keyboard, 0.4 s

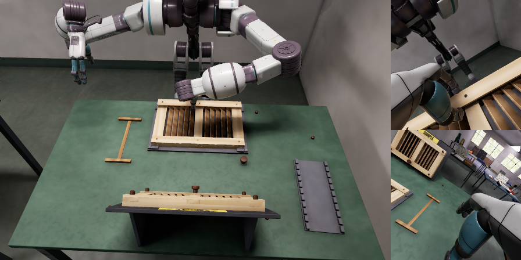R -499 776 1013, 0 100 0, -4 0 -100, 119, tips 21 -14 152, 30 130 154, 6 130 155. L -11 995 1031, 3 99 12, -3 12 -99, 35, tips 21 -31 153, 34 -86 155, 9 -86 154. Base. Camera 1055, 0 76 65, 100 0 0

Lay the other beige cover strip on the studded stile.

L> f4 j1 x15
